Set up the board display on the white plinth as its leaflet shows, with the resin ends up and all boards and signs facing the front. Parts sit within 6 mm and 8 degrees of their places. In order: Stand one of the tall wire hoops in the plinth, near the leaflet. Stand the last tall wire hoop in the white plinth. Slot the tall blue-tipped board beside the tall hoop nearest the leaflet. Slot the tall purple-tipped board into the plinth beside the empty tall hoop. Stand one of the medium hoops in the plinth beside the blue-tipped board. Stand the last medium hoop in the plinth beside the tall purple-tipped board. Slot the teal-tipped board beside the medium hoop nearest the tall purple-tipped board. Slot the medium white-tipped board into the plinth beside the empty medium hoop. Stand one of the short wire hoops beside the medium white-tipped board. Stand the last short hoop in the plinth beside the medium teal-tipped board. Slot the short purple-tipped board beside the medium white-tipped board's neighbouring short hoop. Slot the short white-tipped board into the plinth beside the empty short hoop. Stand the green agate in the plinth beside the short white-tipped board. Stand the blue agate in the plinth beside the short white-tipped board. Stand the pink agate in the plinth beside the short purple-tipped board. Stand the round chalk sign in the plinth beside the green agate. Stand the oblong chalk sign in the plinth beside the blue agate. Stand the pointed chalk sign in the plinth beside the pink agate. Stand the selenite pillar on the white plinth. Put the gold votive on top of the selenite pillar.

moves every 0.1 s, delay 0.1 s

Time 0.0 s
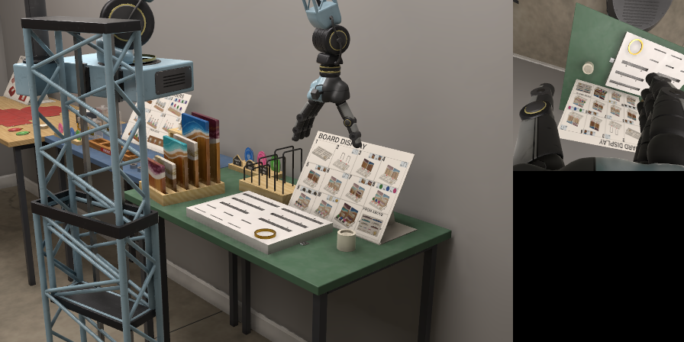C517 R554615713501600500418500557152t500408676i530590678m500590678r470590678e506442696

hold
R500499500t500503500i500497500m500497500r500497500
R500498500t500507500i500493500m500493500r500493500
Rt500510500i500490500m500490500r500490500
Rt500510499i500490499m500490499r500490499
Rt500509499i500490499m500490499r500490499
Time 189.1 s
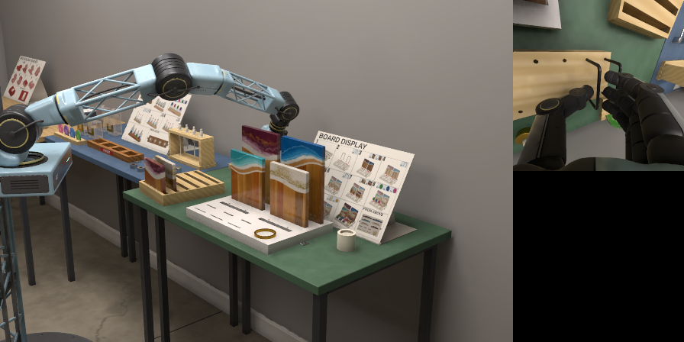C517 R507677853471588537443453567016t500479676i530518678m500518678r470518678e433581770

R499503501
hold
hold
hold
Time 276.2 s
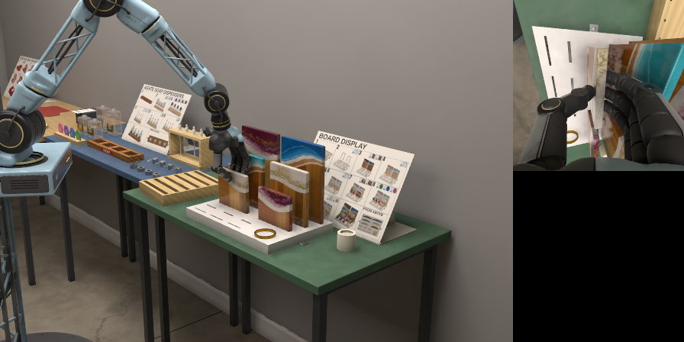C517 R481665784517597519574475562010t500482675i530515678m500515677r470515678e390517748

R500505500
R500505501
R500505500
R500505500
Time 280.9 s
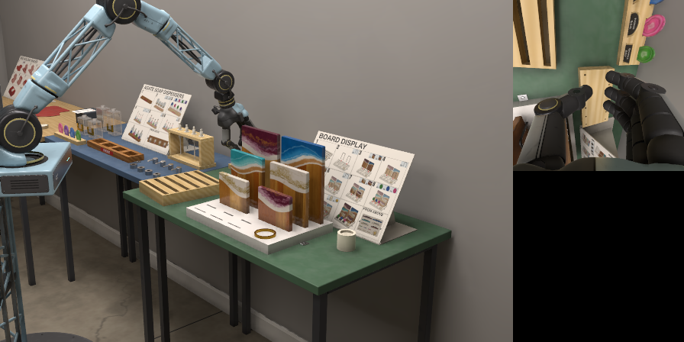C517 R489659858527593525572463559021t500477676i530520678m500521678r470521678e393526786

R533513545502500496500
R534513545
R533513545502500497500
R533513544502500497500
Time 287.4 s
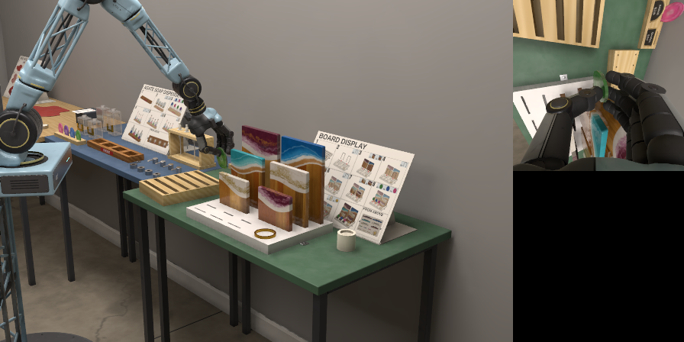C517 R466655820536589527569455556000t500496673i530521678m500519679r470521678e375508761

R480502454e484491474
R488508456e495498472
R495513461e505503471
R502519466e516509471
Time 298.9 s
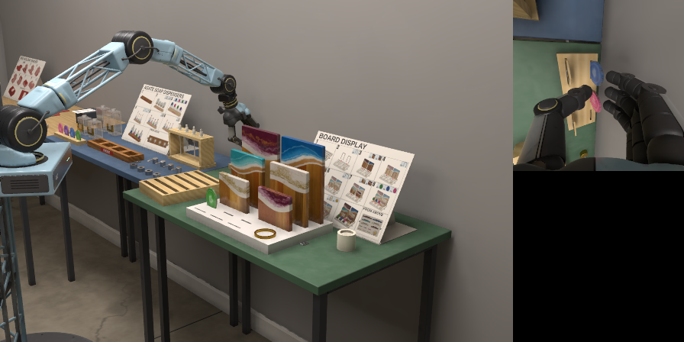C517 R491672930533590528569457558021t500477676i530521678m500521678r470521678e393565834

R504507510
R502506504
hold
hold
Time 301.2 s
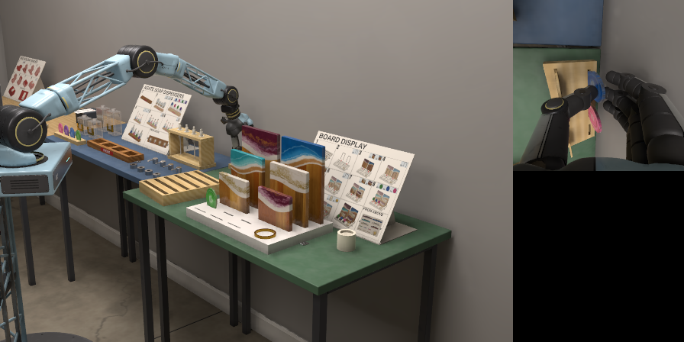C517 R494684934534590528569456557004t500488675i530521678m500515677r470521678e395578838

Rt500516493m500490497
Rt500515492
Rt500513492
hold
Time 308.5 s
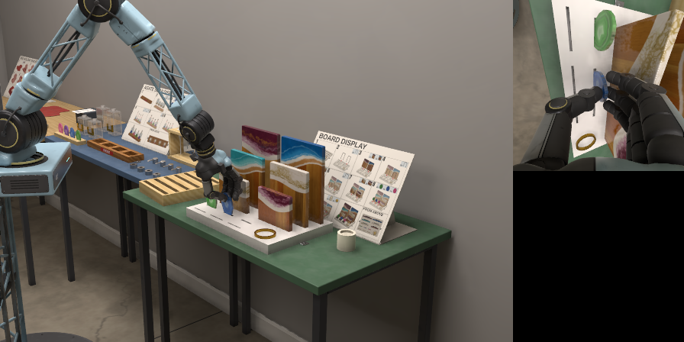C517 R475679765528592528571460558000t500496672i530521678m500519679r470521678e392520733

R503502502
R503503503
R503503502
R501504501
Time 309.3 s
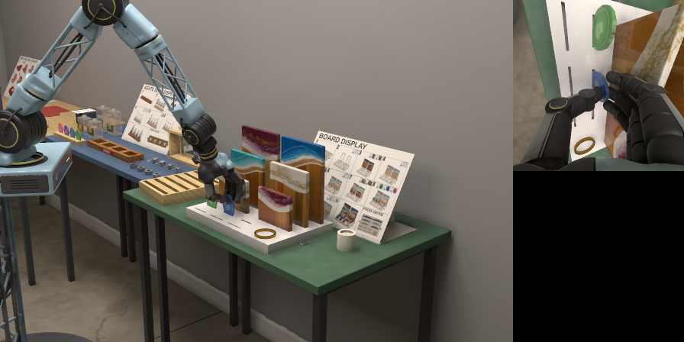C517 R476682766528592528571460558000t500497671i530521678m500520679r470521678e394522733

hold
hold
hold
hold
hold
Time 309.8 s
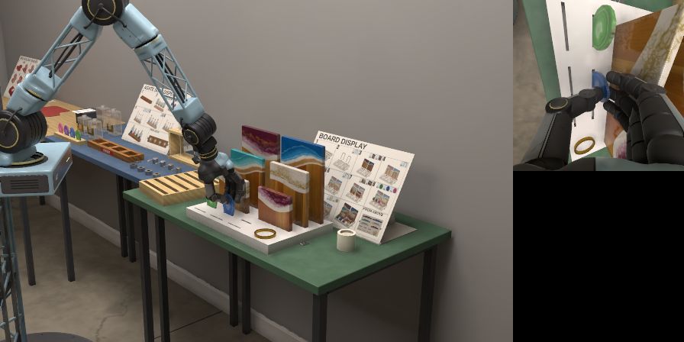C517 R476681766528592528571460558000t500498671i530521678m500520679r470521678e394522733

Rt500496502m500490497
R500499500t500499500m500498499
Ri500501500m500501500
Rr500501500
Rt500500499i500502500m500501500r500502500
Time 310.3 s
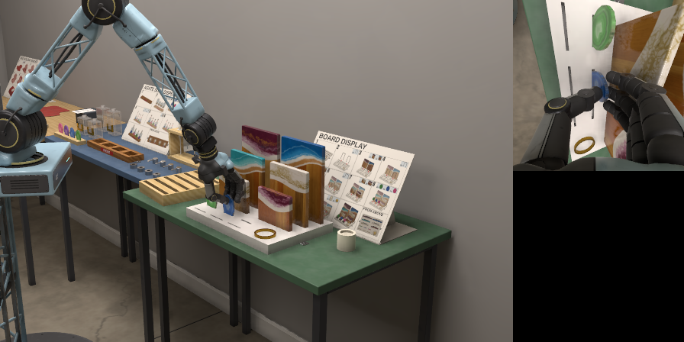C517 R476681766528592528571460558002t500495672i530521678m500521680r470521678e394522734

Ri500502500m500501500
Rt500497500i500504500m500504500r500505500
Rt500488502m500503499
Rt500485504i500502500m500501499r500502500
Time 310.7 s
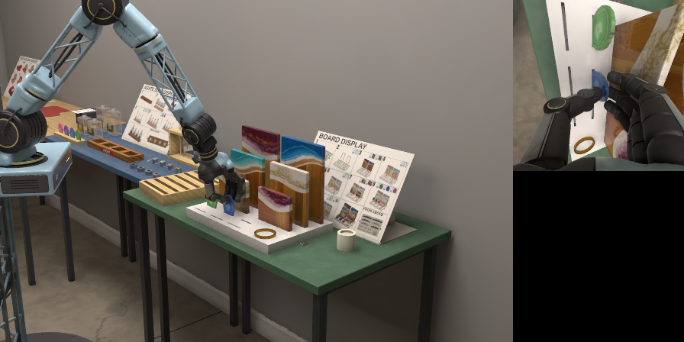C517 R476681766528592528571460558005t500495671i530524678m500523680r470523678e394522734

R500499500t500486504i500499500m500498499
R499493499m500497499r500498500
R497485498t500495501i500497500m500497499r500497500
R495479499t500497501r500497500
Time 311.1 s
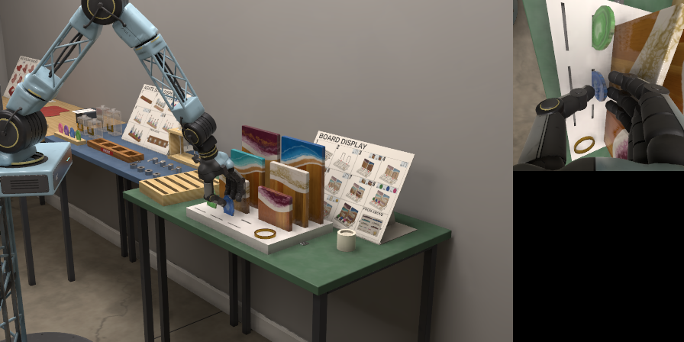C517 R476680766528592528571460558020t500480675i530525678m500523679r470525678e393521734

R494477503i500497500r500497500
R491477511
R487477519
R483478529t500499500
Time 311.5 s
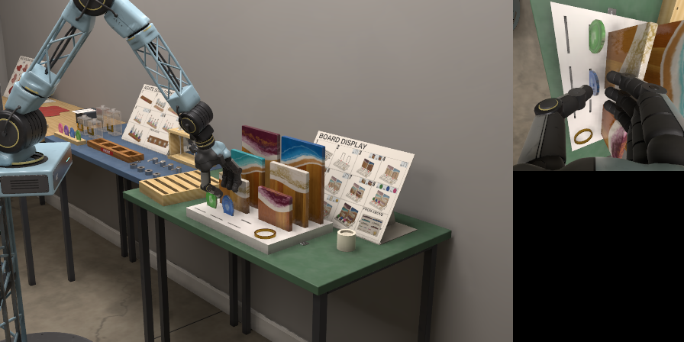C517 R474671768528592528571460558021t500478676i530522678m500522678r470522678e386515737

R480480538500500500500
R480483545
R481486548500500499500
R484489550
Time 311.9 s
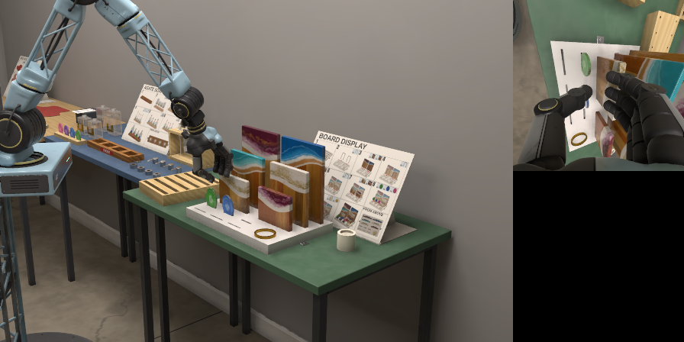C517 R466662783529592528571460558022t500477676i530521678m500522678r470521678e377508747

R486493552
R492497554
R498500555e503504527
R504502554500500499500e509507523
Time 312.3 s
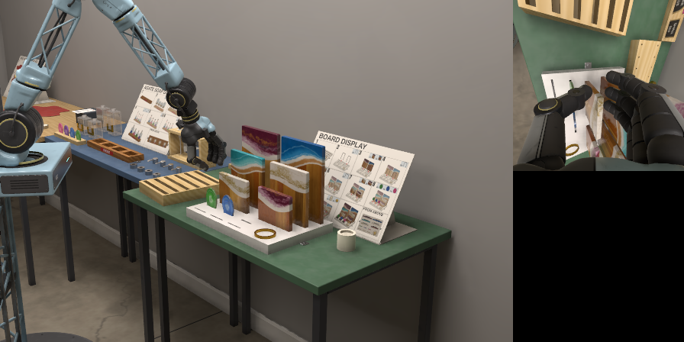C517 R461659804530591528571459558022t500477676i530521678m500522678r470521678e372506760

R509503552e513510523
R514504552e515513528
R519506551500500499500
R522506550
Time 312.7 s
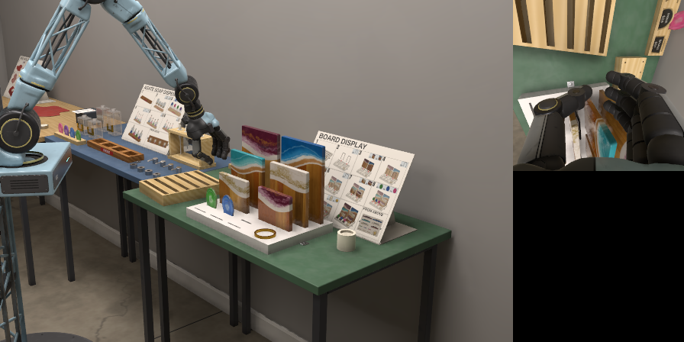C517 R464660827530591528571459558022t500477676i530521678m500522678r470521678e377510771

R522506550
R523505549500500498500
R523506549
R522505549
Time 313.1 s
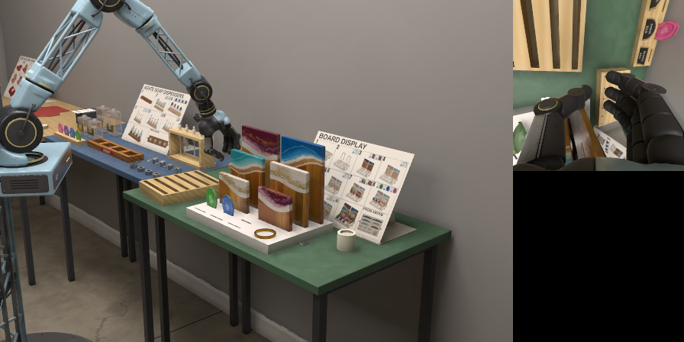C517 R474663848531591528570459558022t500477676i530521678m500522678r470521678e382518787

R523506548
R523506548501500498500
R523506549
R524506549
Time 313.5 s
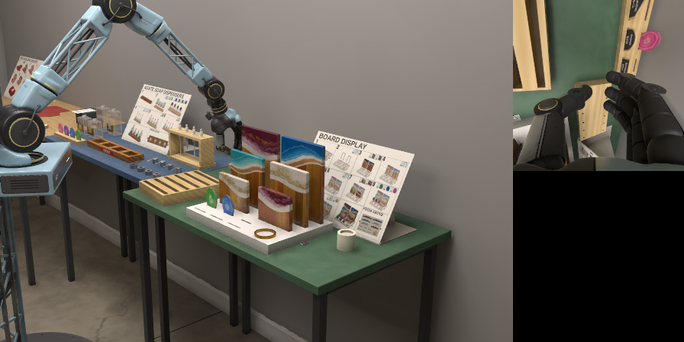C517 R483665869532591528570458558022t500477676i530521678m500522678r470521678e387528802

R524506549
R524507548500500498500
R523506548
R523506547
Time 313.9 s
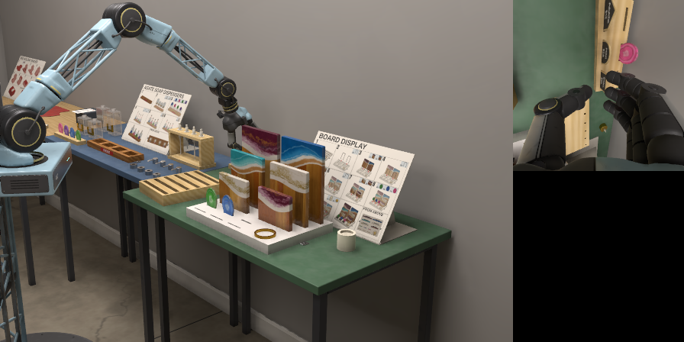C517 R493668889532590528570457558022t500477676i530521678m500522678r470521678e391542816

R523506546
R520506541
R517506535e506537521
R513507526
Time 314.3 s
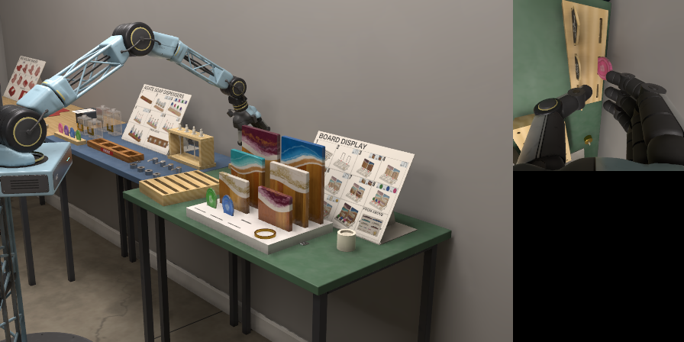C517 R502671909533590527569457558022t500477676i530521678m500522678r470521678e396559827

R509508519
R506507510
R503505505
R501502501501500499500
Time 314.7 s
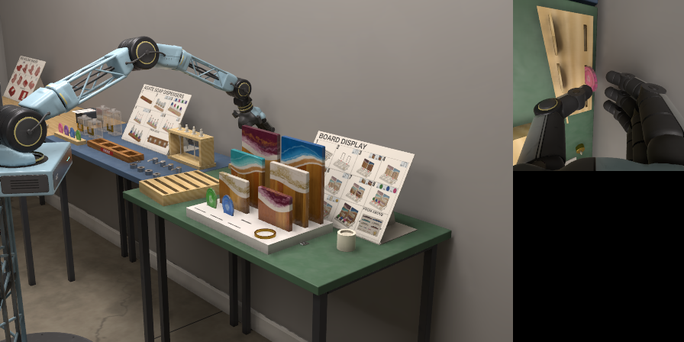C517 R507674917533590528569457558022t500477676i530521678m500522678r470521678e398571832

hold
hold
R500500500
hold
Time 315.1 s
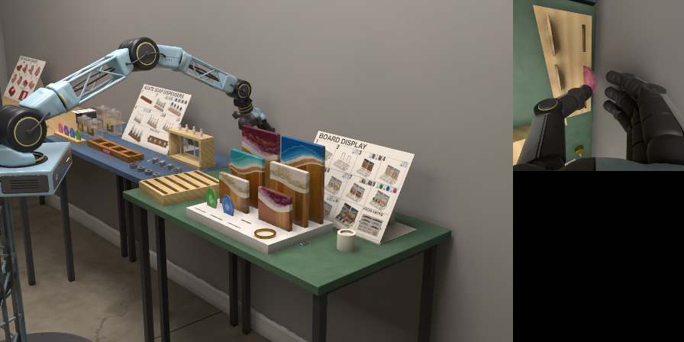C517 R507674918534590528569456558022t500477676i530521678m500522678r470521678e398571832

R500505499
R501512498
R501518498
R501518499
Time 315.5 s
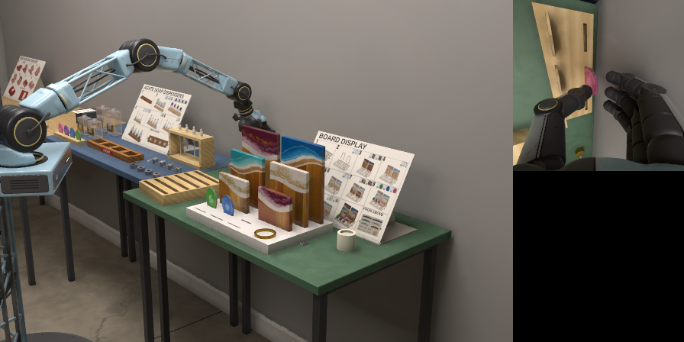C517 R507678917534590528569456558022t500477676i530521678m500522678r470521678e398572833

R500513500
R500507500
R500504500
hold
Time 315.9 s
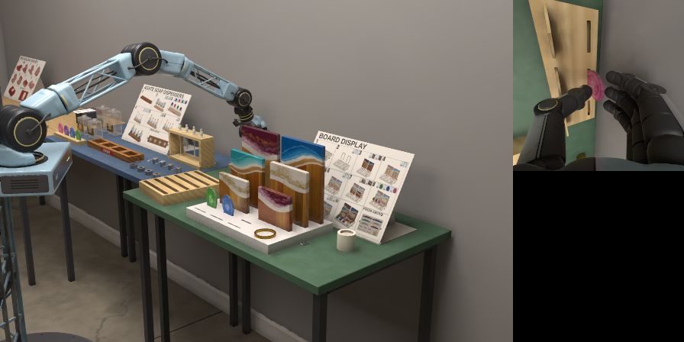C517 R507683917534590528569456558022t500477676i530521678m500522678r470521678e399575833

hold
hold
Rt500513498m500492499
Rt500513499m500490498
Rt500513498m500490497
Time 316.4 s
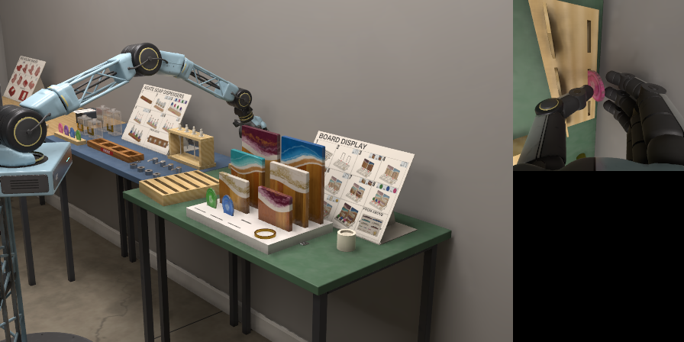C517 R507683917534590528569456558013t500482675i530521678m500518678r470521678e400576833

Rt500507499m500490497
Rt500510497m500490496
Rt500513496
Rt500515495m500490496
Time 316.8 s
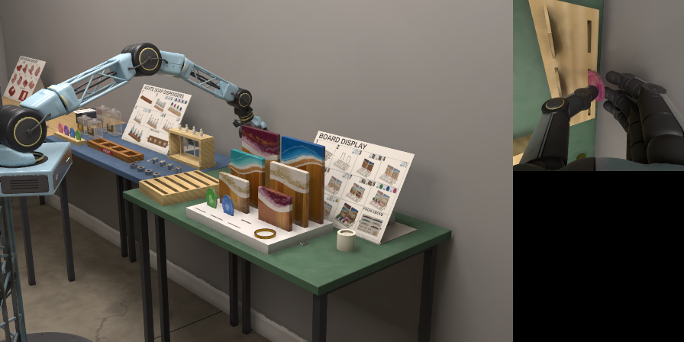C517 R507683917534590528569456558003t500488675i530521678m500514677r470521678e400576833

Rt500516494
Rt500516493
Rt500515492
hold
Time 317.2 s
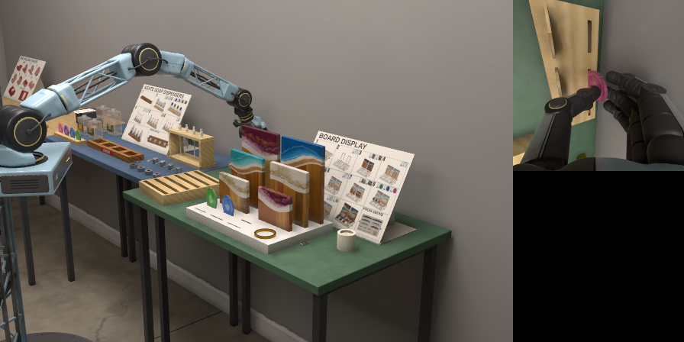C517 R507683917534590528569456558003t500492675i530521678m500518678r470521678e400576833

hold
hold
hold
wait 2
R500489500
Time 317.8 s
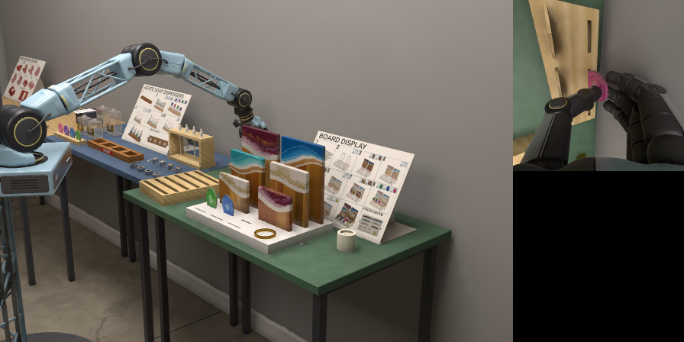C517 R507683917534590528569456558002t500494674i530521678m500519678r470521678e400576833

R500479499
R497472493
R494473486
R489474476
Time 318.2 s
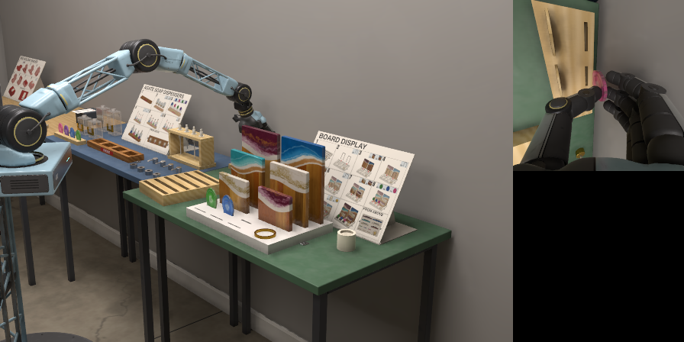C517 R507676917534590528569456558000t500495673i530521678m500519678r470521678e398571832

R484476466
R480478457
R478480453499500500500
R478483450
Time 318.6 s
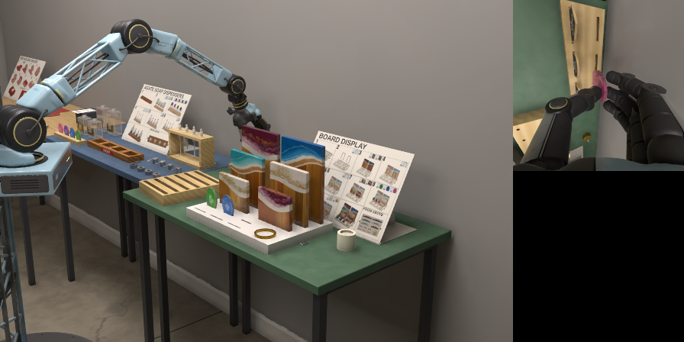C517 R501666903534589529568455557000t500495673i530521678m500519678r470521678e393552824

R477486449
R477489447
R477492447
R477494447
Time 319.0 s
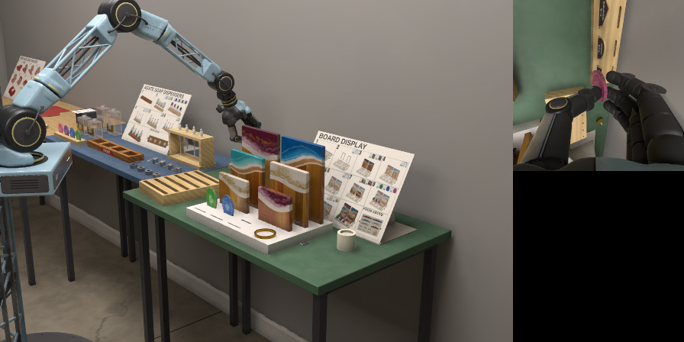C517 R491660882535589528568455558000t500495673i530521678m500519678r470521678e387534810

R476496447
R476497447
R476497448
R476497448
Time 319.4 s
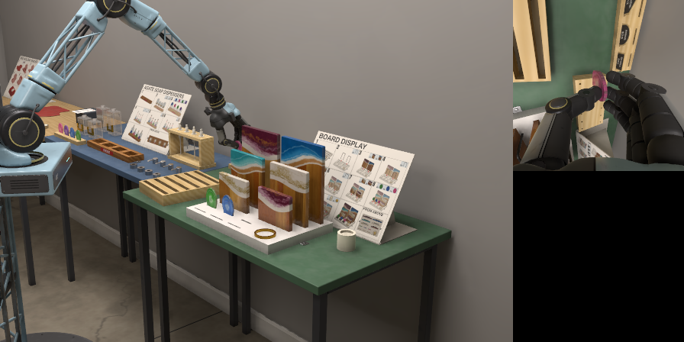C517 R481658860535589528568455558000t500495673i530521678m500519678r470521678e382521795

R475497448500499500500
R474497448
R475496447
R476496448499500501500e483483468
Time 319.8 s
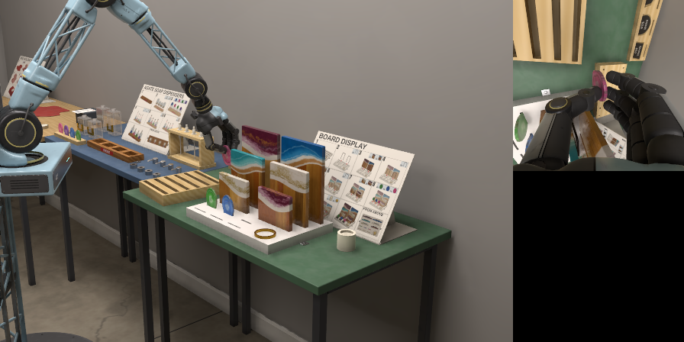C517 R470657838536589528567454558000t500495673i530521678m500519678r470521678e377512779

R478496447e481485472
R480496447e482487471
R484496445e483489471
R490497443e486491473
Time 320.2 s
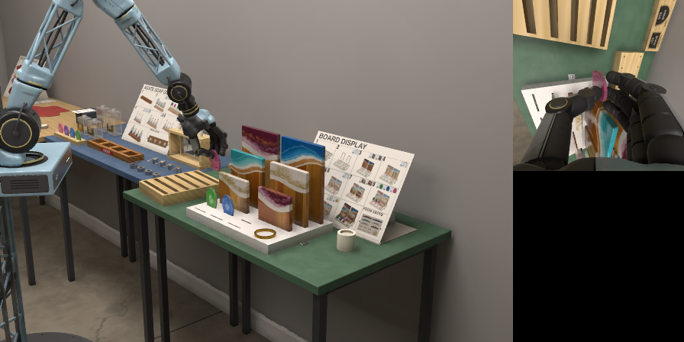C517 R461656816536589528567455558000t500495673i530521678m500519678r470521678e369506765

R495498443e489493476
R501499443500500500500e494496481
R506502443e500499483
R512506445
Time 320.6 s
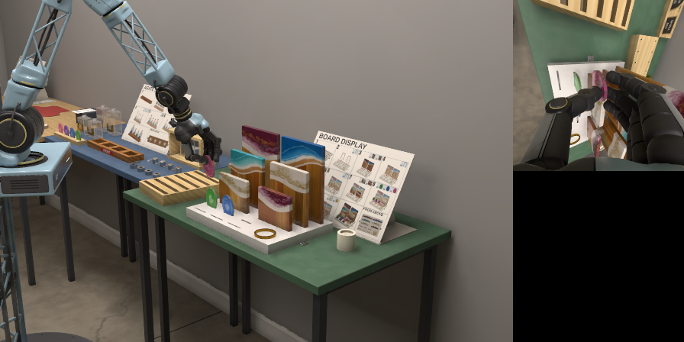C517 R458655792536589528567455558000t500495673i530521678m500519678r470521678e365502754

R517509446
R521512448
R525514451
R530516455
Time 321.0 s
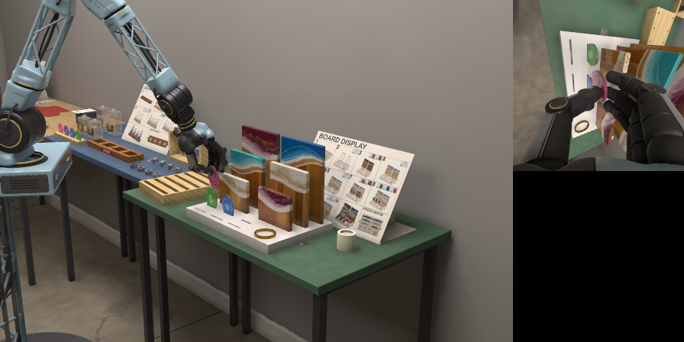C517 R464658769536589528567455559000t500495673i530521678m500519678r470521678e370505744

R535517460
R538517470499500499500
R538517478
R533516487
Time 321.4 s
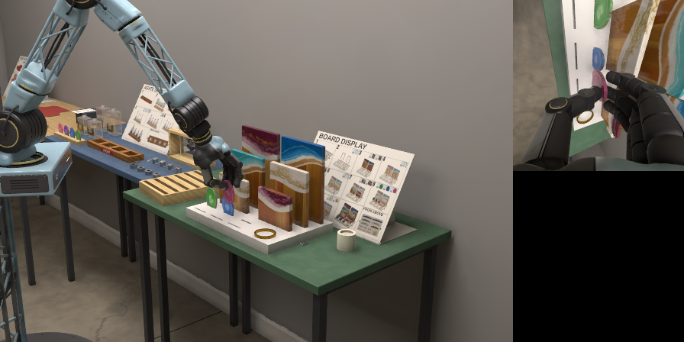C517 R478665753535589527567455559000t500495673i530521678m500519678r470521678e382513735

R527514492
R517511497
R510508499
R504505500
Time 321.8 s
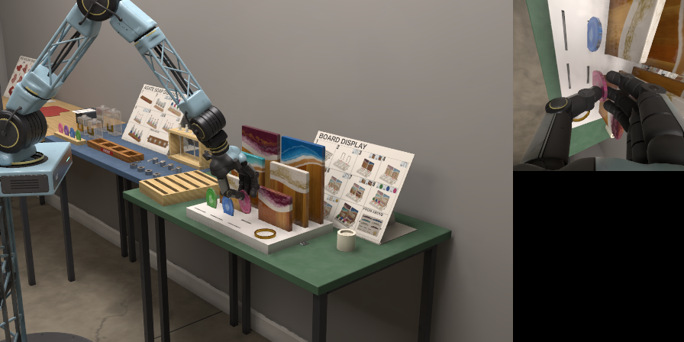C517 R490671748535590527567456559000t500495673i530521678m500519678r470521678e392520733

hold
R500501500
hold
hold
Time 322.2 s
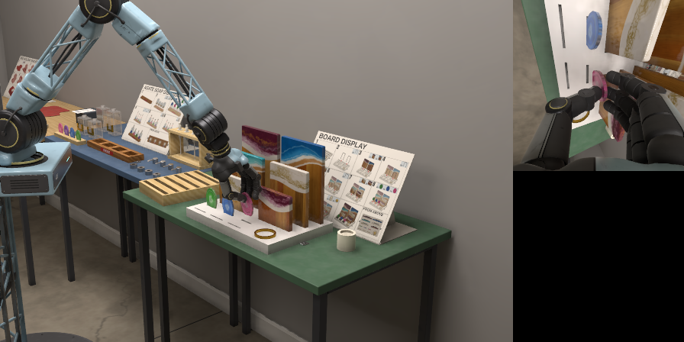C517 R491673748536589527567455559000t500495673i530521678m500519678r470521678e394521732

R499500501
hold
hold
hold
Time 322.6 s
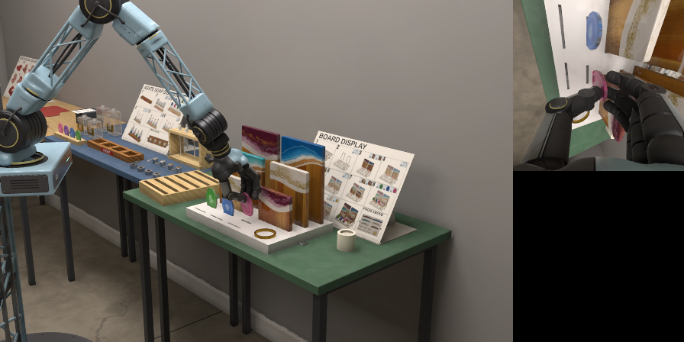C517 R491673748536589527567455559000t500495673i530521678m500519678r470521678e394521732

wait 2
R500500501499500502500
R500500501498500505500
R500500501497500506500
R500500500496500506500
